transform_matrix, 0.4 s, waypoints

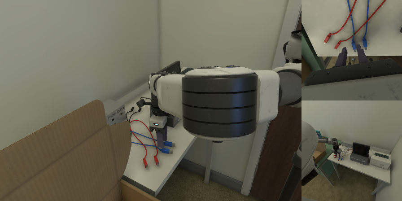R 614 -12 57, -2 1 -100, -5 -100 -1, 30. Base. Camera 456 534 520, 30 -83 -46, -95 -31 -4
matrix: 0.999 -0.046 -0.017 0.614 -0.046 -0.999 0.010 -0.012 -0.017 -0.009 -1.000 0.057; gripper: 0.030
base: 0.000 0.000 0.000

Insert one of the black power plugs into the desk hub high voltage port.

matrix: 0.999 -0.037 -0.017 0.604 -0.037 -0.999 0.009 -0.017 -0.018 -0.009 -1.000 0.020; gripper: 0.027
